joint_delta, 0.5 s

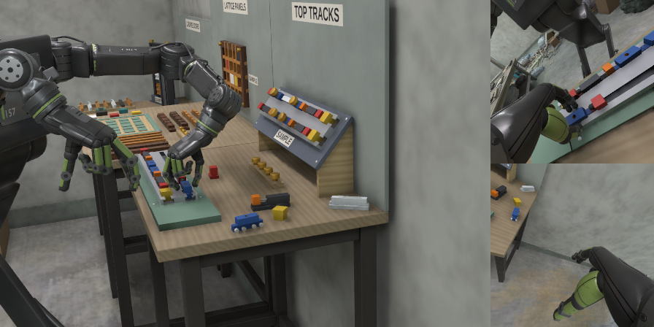R joints 59 65 -38 107 -107 80 -164, 501 -320 205, 0 1 -100, 96 29 0, 96, tips 15 -12 123, 23 106 124, 6 106 125, -10 40 68, -21 38 63. L joints 85 37 -100 82 126 -84 -105, 421 152 47, -2 -1 -100, 81 59 -2, 30, tips 15 -24 124, 24 -69 125, 7 -69 125, -10 -41 66, -22 -39 59. Torso joints 432. Base. Camera 1094 -1170 516, -35 89 -28, 94 35 -6

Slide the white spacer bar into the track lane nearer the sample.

R499501500501500499500500t500500500i499500500m500500500r500501498l500500497 L564616514591523486573501t499500500i500500500m500500500l501500500 T501 B500500500
